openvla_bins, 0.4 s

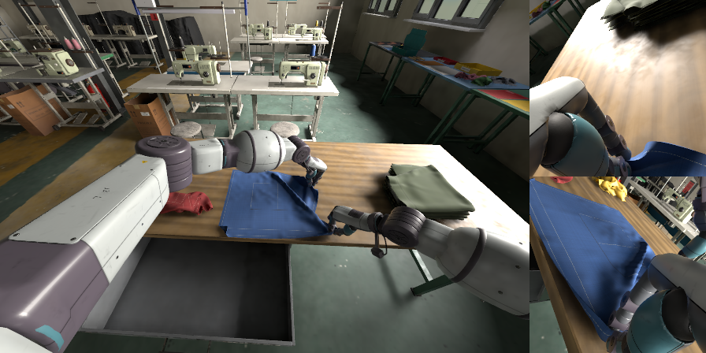R 274 210 697, -8 63 78, -62 -64 45, 0, tips 22 49 153, 31 62 155, 8 60 154. L 231 28 861, -1 70 71, -89 31 -32, 0, tips 22 -46 154, 30 -62 155, 3 -60 154. Base. Head 0 45. Camera 1471, 0 -71 -71

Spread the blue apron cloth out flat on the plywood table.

130 128 128 123 130 128 0 128 128 128 128 128 128 128 128 128 138 115 135 130 119 119 0 128 128 128 128 128 128 128 128 128 128 128 128 128 128
